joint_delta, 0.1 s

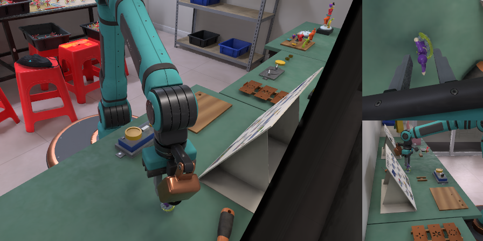R joints 48 10 99 0 70 1, 524 -507 72, 0 0 -100, 74 67 0, 36. Camera 668 -917 570, -24 79 -57, 94 33 6

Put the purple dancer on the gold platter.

R502501502505497492500
